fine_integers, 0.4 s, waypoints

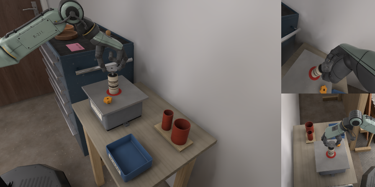R 597 131 263, 0 0 -100, 97 26 0, 41, tips 19 25 148, 31 85 150, 8 86 150, -13 51 68. Camera 588 -554 593, 17 81 -57, 98 -18 3
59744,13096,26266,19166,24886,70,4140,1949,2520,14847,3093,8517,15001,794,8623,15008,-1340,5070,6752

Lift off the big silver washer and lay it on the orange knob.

57856,8056,26606,19169,24901,38,2696,2040,4079,14555,2962,7623,14893,785,7790,14776,-1419,5136,6699
